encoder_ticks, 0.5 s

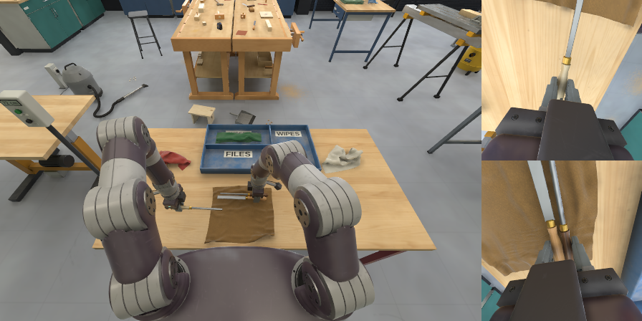R joints -16 45 51 62 0 22 -72, 452 -76 840, 1 0 -100, 100 -4 1, 39. L joints 15 41 29 104 -1 5 -107, 376 275 887, 0 0 -100, -100 5 0, 19. Torso joints 814. Base. Head 0 52. Camera 19 1 1683, 61 0 -79, 0 -100 0
1865,2556,2629,2749,2046,2296,1233,39,2221,2516,2380,3235,2038,2110,827,19,814,0,0,2048,2048,2640

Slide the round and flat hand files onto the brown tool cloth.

1845,2539,2668,2785,2049,2241,1236,33,2221,2516,2380,3235,2039,2110,826,12,814,0,0,2048,2048,2640
